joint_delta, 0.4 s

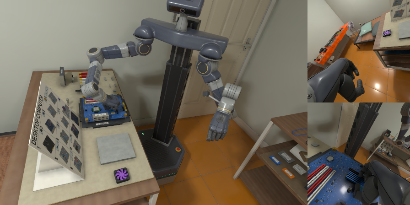R joints 51 72 -98 78 109 -101 -104, 365 -238 44, -18 -11 -98, -74 67 6, 9, tips 17 30 107, 18 62 109, 7 45 63, -10 43 56, -22 42 51. L joints 72 45 -46 116 46 -102 4, 431 353 182, 0 0 -100, -100 0 0, 4, tips 18 -33 107, 18 -61 108, 6 -43 74, -10 -40 66, -21 -39 59. Torso joints 539. Base. Camera 1140 305 797, -77 -27 -58, -42 90 14

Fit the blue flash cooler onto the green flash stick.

R499498499498498501499491t500506497i501490495m500500500r500500500l500500500 L500500500500500500500499t500500500i500501500m500500500r500500500l501500499
